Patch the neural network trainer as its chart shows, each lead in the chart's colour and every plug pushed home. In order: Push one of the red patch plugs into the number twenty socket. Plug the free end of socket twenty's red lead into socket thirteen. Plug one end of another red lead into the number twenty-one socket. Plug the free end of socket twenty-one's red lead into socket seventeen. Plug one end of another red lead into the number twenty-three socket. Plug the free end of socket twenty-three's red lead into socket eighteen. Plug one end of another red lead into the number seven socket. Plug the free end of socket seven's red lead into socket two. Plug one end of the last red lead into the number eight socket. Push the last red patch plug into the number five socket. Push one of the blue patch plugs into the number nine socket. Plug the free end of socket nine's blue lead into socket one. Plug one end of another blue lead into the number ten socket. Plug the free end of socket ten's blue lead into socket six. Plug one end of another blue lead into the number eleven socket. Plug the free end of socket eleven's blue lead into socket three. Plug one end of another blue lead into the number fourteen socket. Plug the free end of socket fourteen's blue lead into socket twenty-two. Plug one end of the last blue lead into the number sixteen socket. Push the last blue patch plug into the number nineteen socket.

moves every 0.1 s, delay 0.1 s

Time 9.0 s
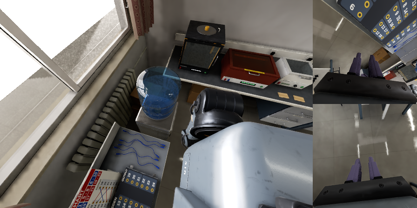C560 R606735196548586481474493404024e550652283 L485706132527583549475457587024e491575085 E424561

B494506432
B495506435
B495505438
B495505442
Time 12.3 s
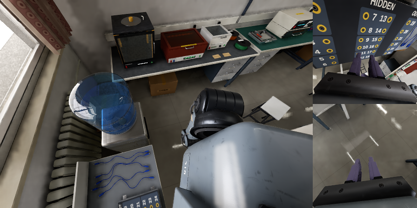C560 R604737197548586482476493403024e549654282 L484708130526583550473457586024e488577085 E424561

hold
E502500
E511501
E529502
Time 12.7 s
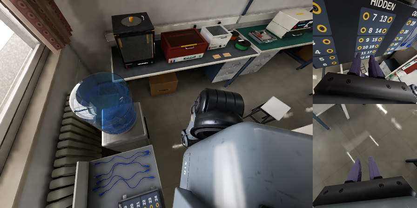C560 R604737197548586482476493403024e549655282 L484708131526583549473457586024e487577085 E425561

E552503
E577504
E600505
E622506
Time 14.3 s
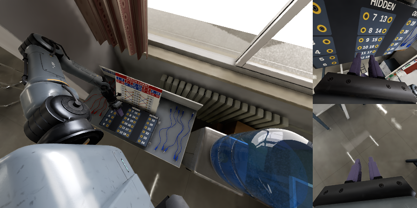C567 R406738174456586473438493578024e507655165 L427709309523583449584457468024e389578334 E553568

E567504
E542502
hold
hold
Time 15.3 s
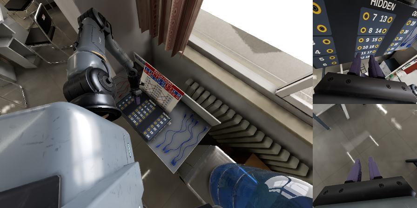C568 R389732214449586491472493596024e480649169 L459703332503583444567457439024e433572369 E574569

L477501513502500503500
L467502519503499505500
L457504525505499508500
L450506528508499511500
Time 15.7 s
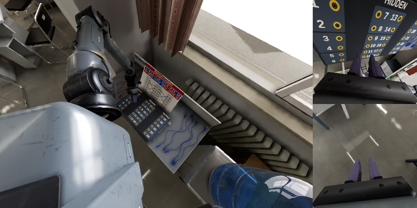C568 R389732214449586491472493596024e480649169 L449704338499584446569461439024e432570369 E574569

L448508529509499513500
L448510529509499514500
L450516528509499513500
L453522527508499512500
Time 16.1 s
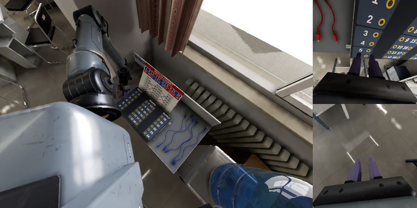C568 R389732214449586491472493596024e480649169 L427707351484589457575483436024e431570369 E574569

L461525522506499509500
L472525516504499506500
L482520510
L491513505
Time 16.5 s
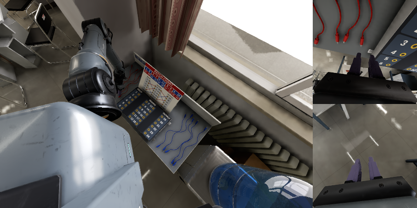C568 R389732214449586491472493596024e480649169 L409718360472589464578499437024e432580368 E574569

L496506503
hold
hold
hold
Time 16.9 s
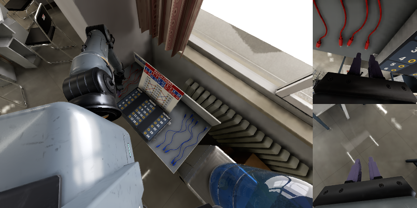C568 R389732214449586491472493596024e480649169 L407721362472589465578500437024e433584367 E574569

L500500500
hold
L500504500499500501500
L501508500498500502500
L503512500497500503500
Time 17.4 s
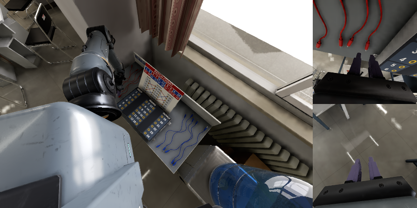C568 R389732214449586491472493596024e480649169 L407722362471589464577500437024e433585367 E574569

L503515502496501504500
L502515502495501504500
L501513501496500503500
L501510500498500502500
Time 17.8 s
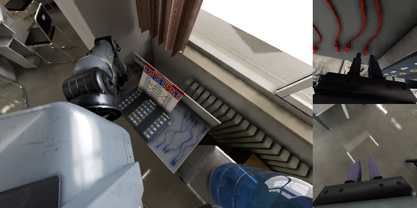C568 R389732214449586491472493596024e480649169 L408729363466585459577500436024e437596365 E574569

L500507500499500501500
L500505500
L499504500
hold
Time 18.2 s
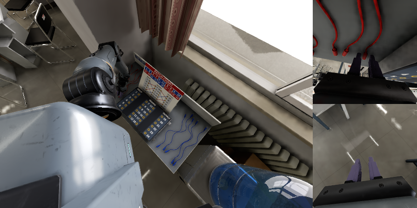C568 R389732214449586491472493596024e480649169 L408732363465583457577500436024e439601363 E574569

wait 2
L500501500
L500503500
L500504500
L500504500
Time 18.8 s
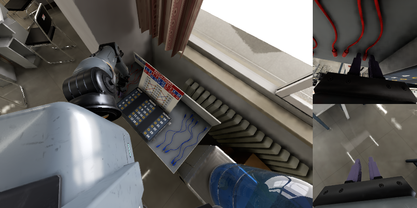C568 R389732214449586491472493596024e480649169 L408732363465583458577500436024e439603362 E574569

L500505500
L500500500500500500500
hold
hold
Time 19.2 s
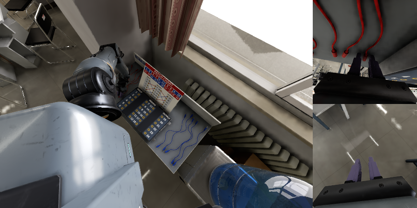C568 R389732214449586491472493596024e480649169 L408733363465583457577500436024e440603362 E574569

hold
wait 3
L501501501500500501476
hold
L501501501
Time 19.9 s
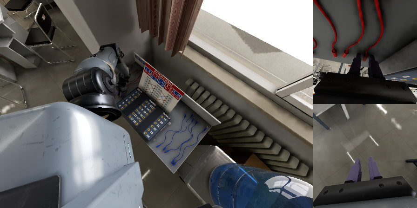C568 R389732214449586491472493596024e480649169 L408733363464583457577501437024e440603362 E574569

hold
hold
hold
hold
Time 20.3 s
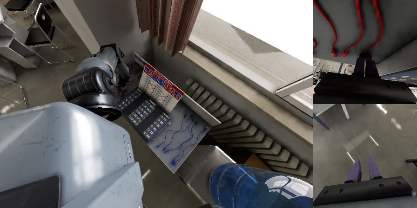C568 R389732214449586491472493596024e480649169 L408733363464583457577500437010e440604362 E574569

hold
hold
L499496499
L498489498
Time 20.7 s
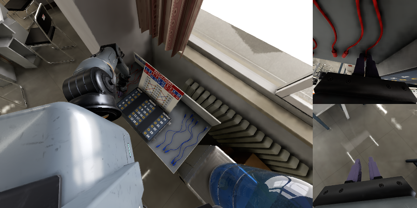C568 R389732214449586491472493596024e480649169 L408733363464583457577500437010e440604362 E574569

L495479495500500499500
L494470492
L491460488501499498500
L490453485502499496500
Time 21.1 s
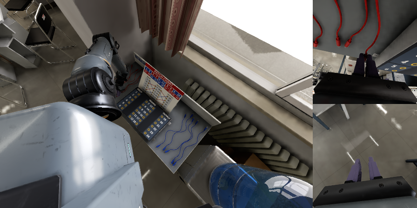C568 R389732214449586491472493596024e480649169 L406722360465584458577500436010e436592366 E574569

L489449483503500494500
L489448481503501492500
L490447479504502489500
L491447480505503487500
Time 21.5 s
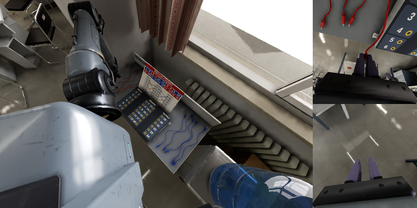C568 R389732214449586491472493596024e480649169 L401699352473589463576496435010e429565369 E574569

L493445481507505486500e491437485
L498445481508506484500
L510448483508508482500
L523458487508509482500
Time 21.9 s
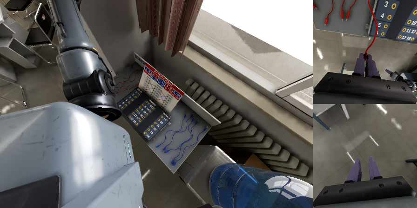C568 R389732214449586491472493596024e480649169 L400675344492597475569487428010e425537363 E574569

L536489496508510482500
L543521503508511482500
L544538506508512482500
L543541507509513482500
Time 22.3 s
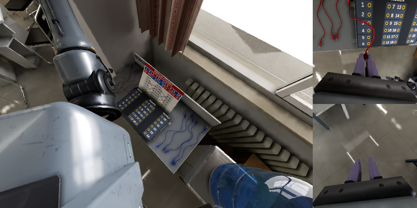C568 R389732214449586491472493596024e480649169 L416674343516598487552481417010e423530359 E574569

L543540505509513482500
L545538502508514482500
L548534498507514482500
L550530493507514482500
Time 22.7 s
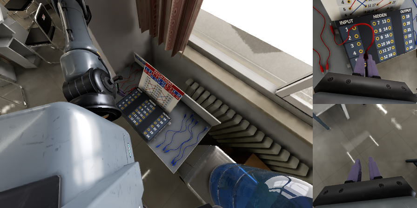C568 R389732214449586491472493596024e480649169 L436691345540591492527480406010e423553366 E574569

L550526487507514482500
L550522482507514481500
L550517478507515481500e511548496
L550513473507515481500e511542494
